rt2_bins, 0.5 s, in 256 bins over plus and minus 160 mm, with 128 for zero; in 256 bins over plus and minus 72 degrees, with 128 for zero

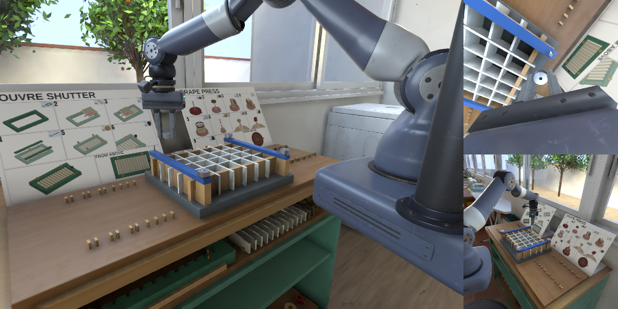R 524 402 151, 1 -1 -100, 43 90 -1, 26. Base. Camera -229 542 317, 87 -40 -29, -42 -91 2

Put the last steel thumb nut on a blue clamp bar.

0 119 157 120 128 128 151 254 128 128 128
